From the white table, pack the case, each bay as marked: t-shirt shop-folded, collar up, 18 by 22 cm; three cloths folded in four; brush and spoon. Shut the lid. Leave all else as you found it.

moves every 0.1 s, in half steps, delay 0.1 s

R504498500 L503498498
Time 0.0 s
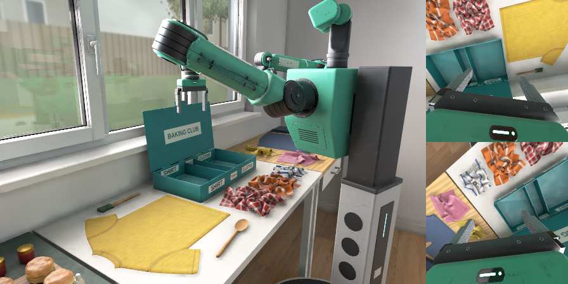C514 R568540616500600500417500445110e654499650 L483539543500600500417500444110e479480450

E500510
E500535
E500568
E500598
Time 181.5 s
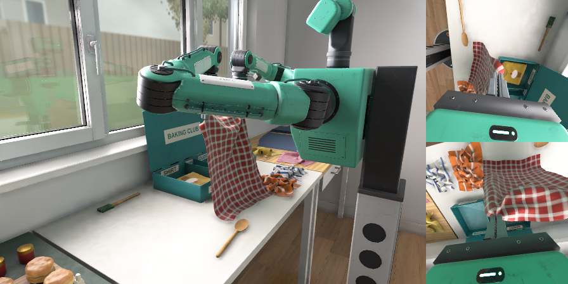C514 R531539560490599507442500418003e592499630 L496538511490599507419488557002e472507423

R506446515515500521500e530446501 L504448512516500523500
R506452515515500521500 L504452512515500521500
R504460517514500520500 L502460513514500520500
R505468514513500518500 L501470512512500516500
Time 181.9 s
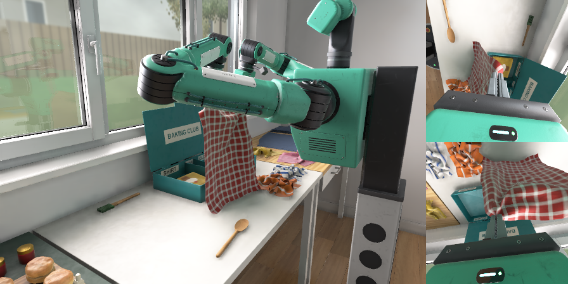C514 R532528563474595519442500418003e597490630 L496528513474595518422468555002e473502423

R505476511509500513500 L503476508509500513500
R505482507507500510500 L503482505505500511500
R502490503
R503496500501500502500 L504496502501500502500
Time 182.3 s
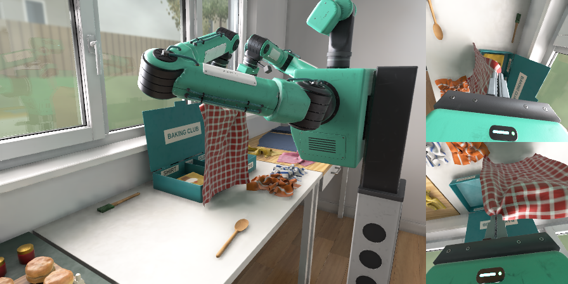C514 R532523566466591525442500418003e600487630 L496523515466591524426458553002e473500424

hold
hold
hold
hold
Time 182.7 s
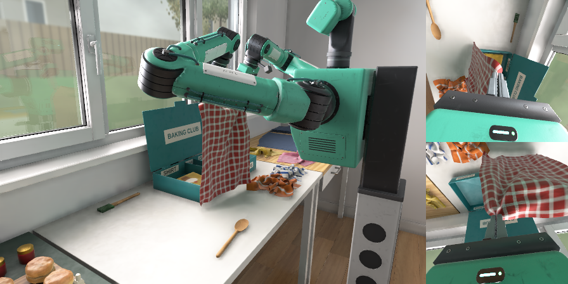C514 R532523566466591525442500418003e600487630 L496523515466591524426458552002e473500424

hold
L503500498
hold
L504498499
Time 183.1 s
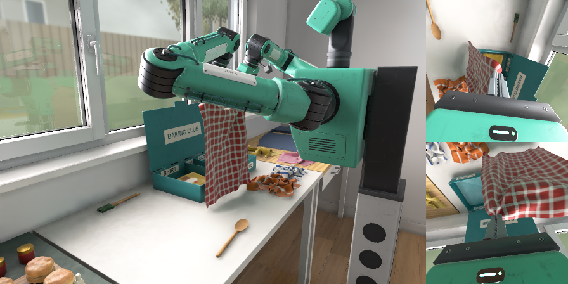C514 R532523566466591525442500418003e600487630 L497523515466591524426458552002e473500424

hold
hold
B500501500
B500507500
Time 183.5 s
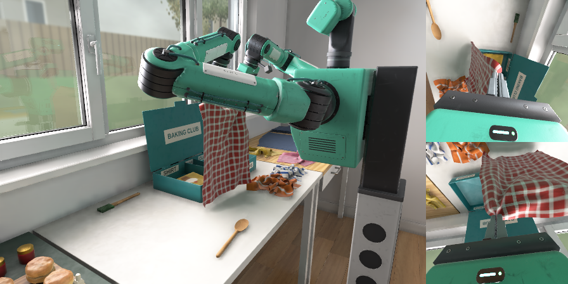C514 R532523566466591525442500418003e600487630 L497523515466591524426458552002e473500424

B499518500
B498530500
B498541501
B498549501
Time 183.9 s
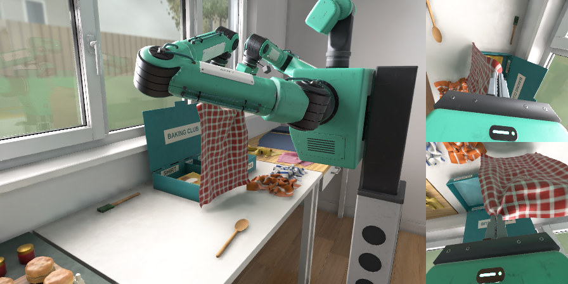C514 R528523559465591524442500418003e593487620 L492523508465591523426458553002e467500414

B497555501
B497560501
B497564501
B497566501
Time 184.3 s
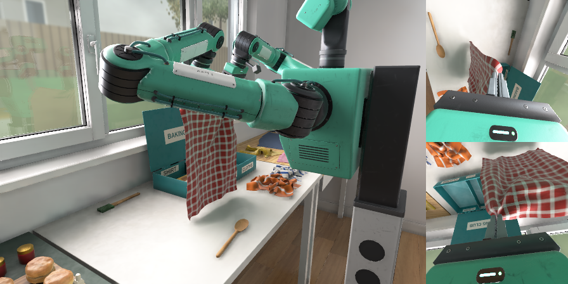C514 R515523539466591525443500418003e583487604 L480524489466591524426458552002e457500398

B497565501
R502498496 B497562501
B497558501
B498550501
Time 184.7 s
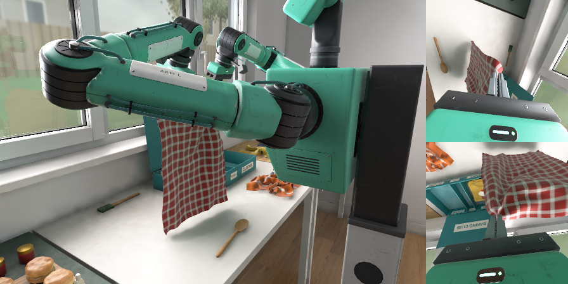C514 R498523512466591525443501418003e564487575 L462524461466591524425458552002e438500368

B498542501
B498532501
B499520501
B500509500
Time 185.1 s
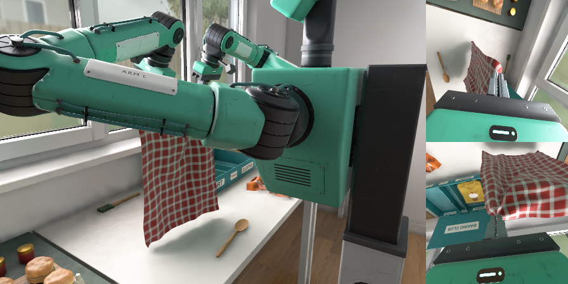C514 R488523498466591525443501418003e556487563 L453524447466591524425458552002e430500356

R506500505
hold
hold
hold
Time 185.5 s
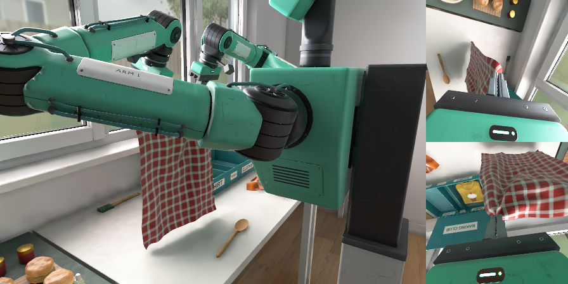C514 R489524498465591524443500418003e555487563 L453523447465591523426458552002e430500356

R501498494
hold
L504498502
hold
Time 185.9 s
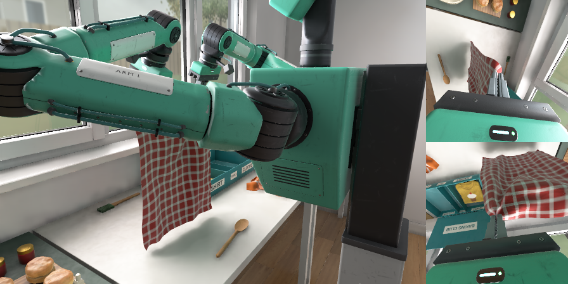C514 R488524497465591524443500418003e555487562 L453523446465591524425458552002e430500355

hold
hold
hold
hold
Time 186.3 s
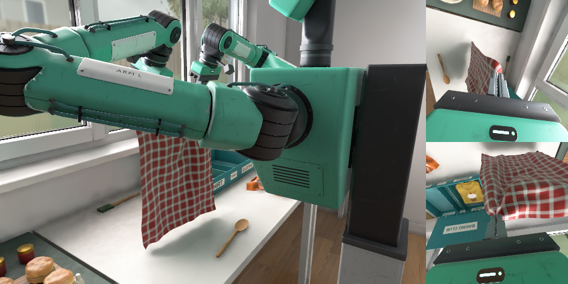C514 R488524497465591524443500418003e555487563 L453523446465591524425458552002e430500356

R503498500
hold
hold
hold
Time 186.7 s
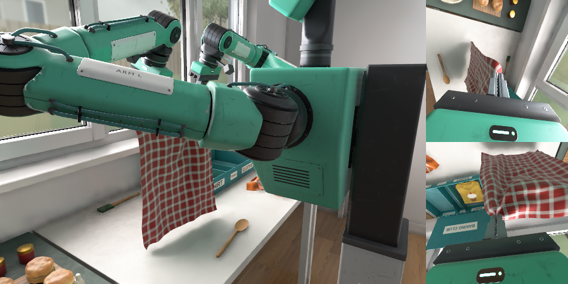C514 R488524497465591524443500418003e555487563 L453523447465591524425458552002e430500356

hold
hold
hold
hold
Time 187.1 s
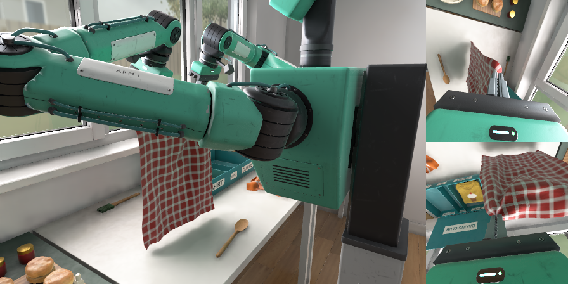C514 R488524497465591524443500418003e555487563 L453523447465591524425458552002e430500356

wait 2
R493498507 L493498507
R482498515501500502500 L482498515501500502500
R475498520 L475498520
R473498521502500503500 L472498522502500503500
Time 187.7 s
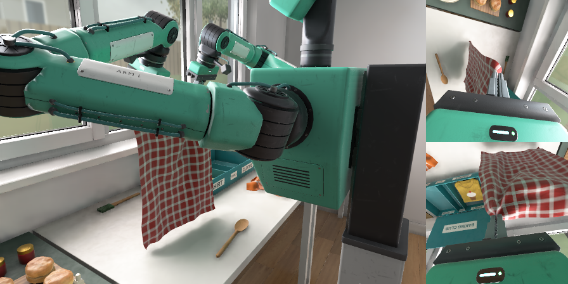C514 R485523500465590525443500418003e555489563 L449523449465591524426458552002e430501357

R470498523 L467498523502500503500
R464498528502500503500 L464498525502500503500
R457498533502500503500 L456496531503500505500
R452496536503500505500 L452496536
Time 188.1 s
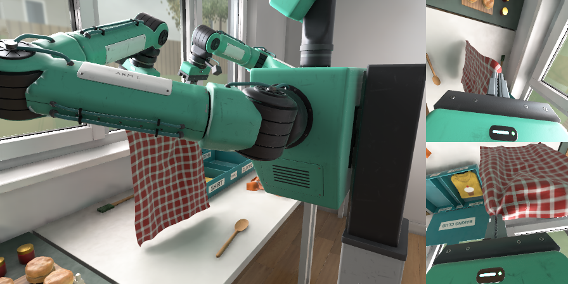C514 R476523506463589526443500418003e554491563 L441523455463589526427455551002e429502359

R447496540503500505500 L446498541503500505500
R442498543503500505500e490506497 L441498544503500505500e496504522
R439498545503500505500e488506496 L437496547505502507500e497502524
R436494548503502508500e484508494 L436496548505502507500e495504528
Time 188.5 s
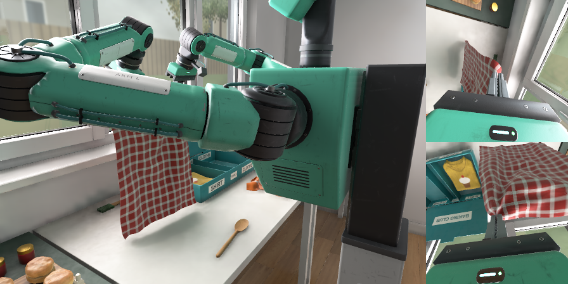C514 R463523516461588528443501418003e552492563 L427523465460588528428452550002e428503364

R436496548503502508500e480510492 L434496549505500507500
R436496548505500507500e479510491 L434496549505500507500
R437496547e475510488 L435496546503500505500
R441496544503500505500e475510488 L438496544503500505500
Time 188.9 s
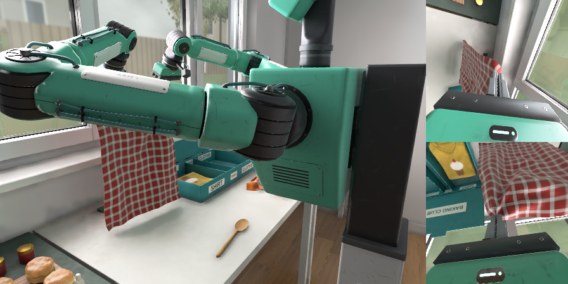C514 R448523526458586530442500418003e548494561 L412523475458586530430448549002e427504371

R446496541503500505500e478508489 L444496542503500505500
R450496537503500505500 L450496537503500505500
R455494534503500505500 L457494533503500505500
R464496528503500505500 L462496529503502505500
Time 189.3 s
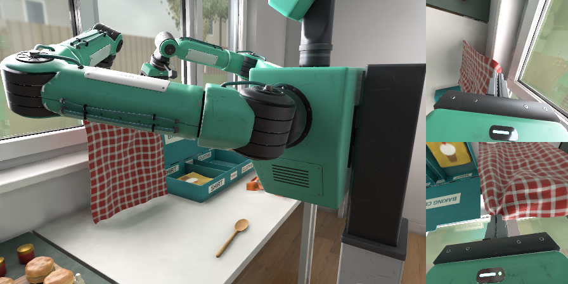C514 R436522535456584532442501418003e543495558 L400523484455584531431446548002e427505378

R468496525 L467496526
R472496522501500504500 L472498522502500503500
R475496517 L477498519
R480496517 L479498515502500503500
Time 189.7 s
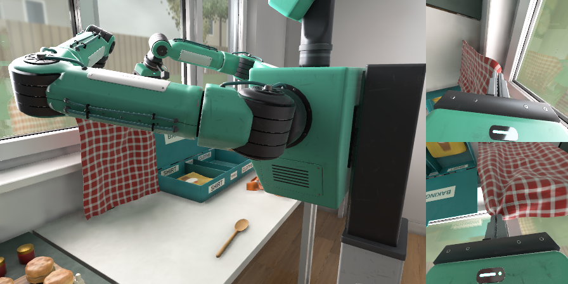C514 R429522540454582533442500418003e540496556 L393523489454583533433444548002e427505383

R490496510 L489496508
R498498501501500502500
hold
hold
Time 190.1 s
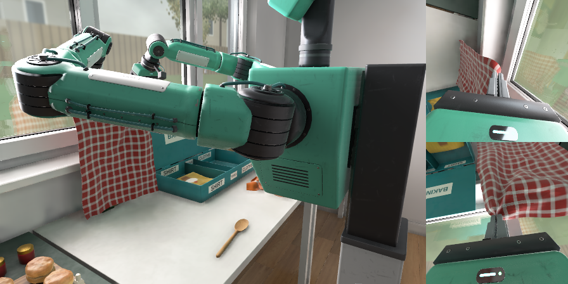C514 R427522541453582533442500418003e539497556 L391522490453582533433443548002e427505383

hold
R509504496 L509504496
R517510493e505500504 L516508491
R520512491 L520510491
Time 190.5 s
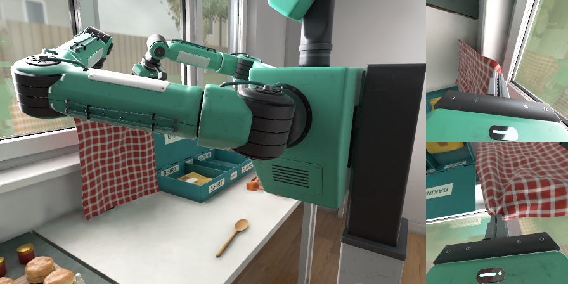C514 R429524540453582533442500418003e540497557 L392524489453582533433443548002e427506382

R521510488 L522510489
R521512488 L522512489e499502488
R522514487 L521512488
R525516487 L524512486
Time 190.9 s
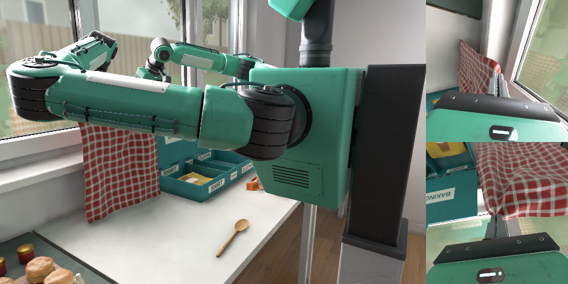C514 R433526538453582533442500418003e543498559 L396526487453582533433442547002e427507379

R527516486499502498500 L527514483
R529516482 L531516481499500498500
R533516477498500497500 L531518478
R536518475498500497500 L536518477498500497500
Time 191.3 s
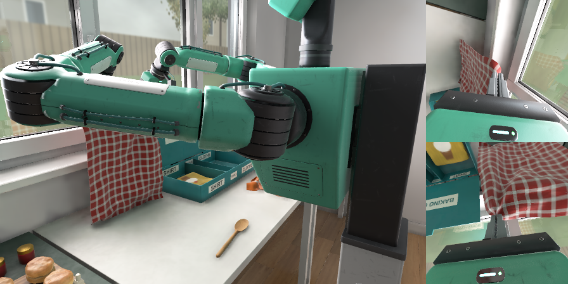C514 R438530535454582533442500419003e544499560 L401530484454582533433443548002e426508376

R539518475497500495500 L539518475497500495500
R542520473497500495500 L541518471497500495500
R544520469497500495500e509502506 L544518469497500495500
R546520468495500493500e509502506 L547520467495500493500
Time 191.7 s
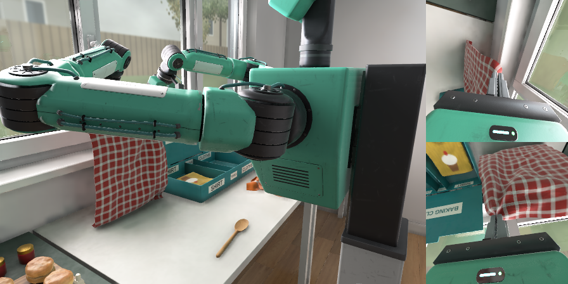C514 R447535528457585531442500419003e548500563 L411535477456585531431447549002e426511370

R547520467495500493500e510506508 L549520468495500493500
R551524464494500492500e506508505 L550522467494500492500
R553524465494500492500 L552524463493500490500
R552522463493500490500 L554524462493500490500
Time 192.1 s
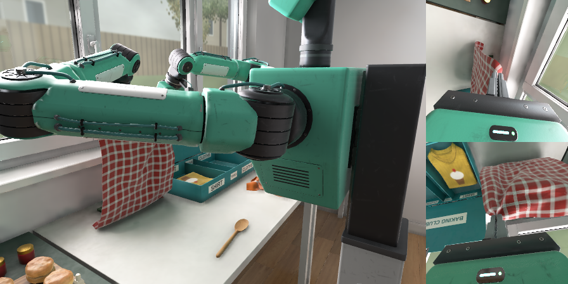C514 R457540521461588528442500419003e551501565 L421540470461588528428453551002e426512365

R554524462493500490500 L554524462493500490500e502504482
R552526463493500490500 L551526464493500490500e502502486
R549528465493500490500 L550528467493500490500
R544532472492500489500 L545532471493500490500
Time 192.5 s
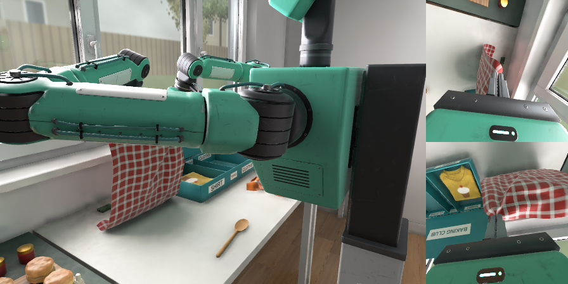C514 R468546513468592523442500419003e552504566 L432546462468592523425460553002e427513361

R540536474492500489500 L538534474492500489500
R534540476491500487500 L534540476491500487500
R531544478491500487500 L532544480491500487500
R529546479491500487500e496522501 L529544482491500487500
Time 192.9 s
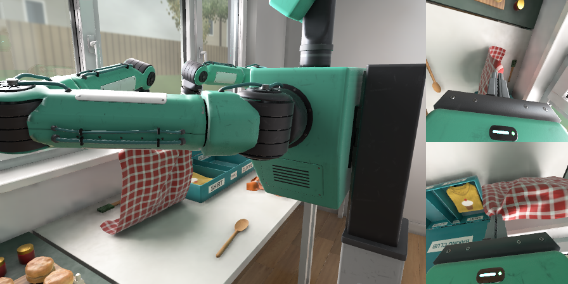C514 R476555508476596517442500419003e552509567 L439555457476596517422470555002e427517359

R526544484492500489500e500520503 L525542483492500489500
R521538488493500490500 L521540485493500490500
R516536488494500492500 L519538489493500490500
R513534491495500493500 L514532492494500492500
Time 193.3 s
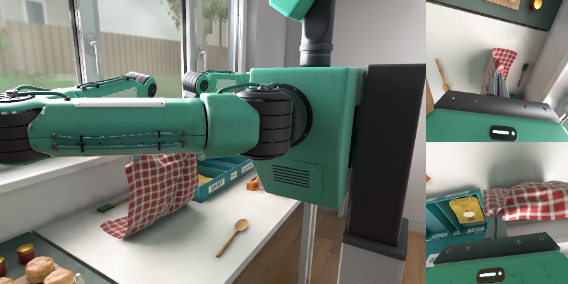C514 R480564505484598512442500419003e551513567 L444565454484598512420480556002e427521359

R513532494495500493500 L513532494495500493500
R511528495495500493500 L510528493497500495500
R510526493497500495500 L510526493495500496500
R508526494498500497500 L509524496497500495500
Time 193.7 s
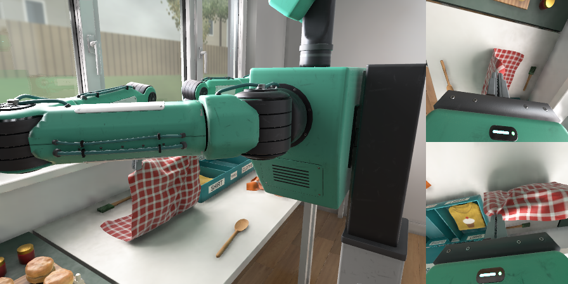C514 R482571503489599509442500419003e551518567 L445571453488599508419485557002e427525359

R508522497498500497500 L508522497498500497500
R508520497497500495500 L507522495498500497500
R506520498 L506520498498500497500e500506503
R503512498499500498500 L503510498e500496503
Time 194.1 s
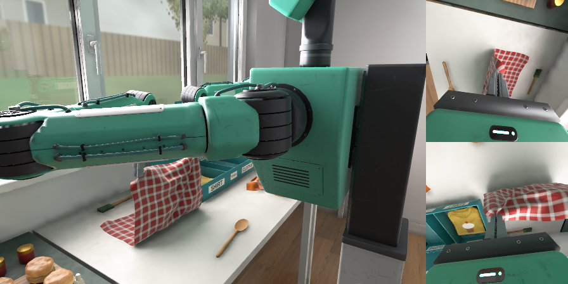C514 R483577503491599507442501418003e551521567 L446577452491599507419489557002e427527359

Re500498500 Le501500504
hold
hold
hold
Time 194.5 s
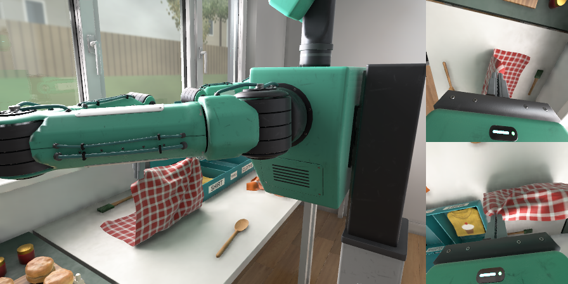C514 R483577503492599506442500418003e551520567 L447577452491599506419489557002e427527359

hold
hold
L503498500
hold
hold
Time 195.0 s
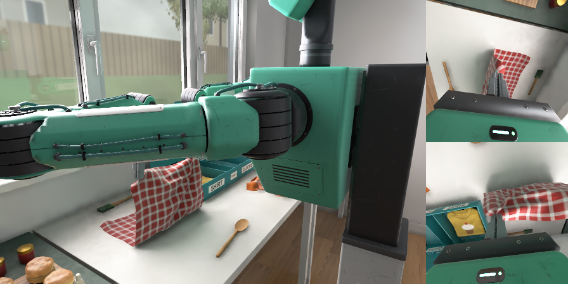C514 R483577503492599506442500418003e551520567 L447577452491599507419489557002e427527359

hold
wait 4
R498504504499500498500 L495504503499500498500
R492510506 L490510507498500497500
R489514508497500500500 L487512509498500497500
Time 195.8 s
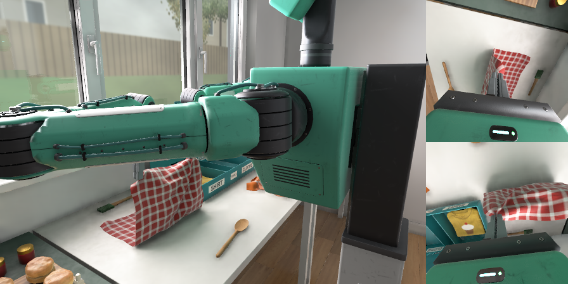C514 R482578503493600506442501418003e551521567 L445578453492600506419490557002e427527360

R487516509496500498500 L485514510498502497500
R485518510 L485516510498500497500
R484518512498502497500 L484516512498500497500
R482520513498500497500 L480520514498500497500
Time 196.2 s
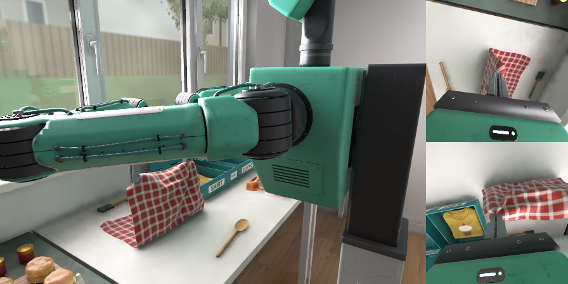C514 R478582506495600503442500419003e550524567 L441582455495600504419494558002e427529362

R478524513498500497500 L477524516496500498500
R474528516 L475526517
R474530518499500498500 L474528518499500498500
R472530520499500498500 L469530519498500497500
